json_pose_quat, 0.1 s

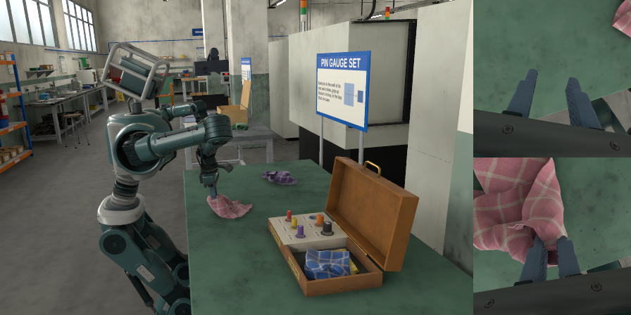R 307 -89 85, 9 5 -99, -22 -97 -7, 13. L 328 270 213, 23 -12 -97, -51 -86 -1, 36. Base. Camera 225 -1511 634, 12 96 -26, 99 -14 -5
{"right": {"position": [0.307, -0.089, 0.085], "rotation": [0.028, -0.992, 0.114, -0.043], "gripper": 0.013}, "left": {"position": [0.328, 0.270, 0.213], "rotation": [0.030, 0.957, -0.261, 0.126], "gripper": 0.036}, "base": [0.000, 0.000, 0.000]}

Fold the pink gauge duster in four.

{"right": {"position": [0.307, -0.090, 0.083], "gripper": 0.006}}
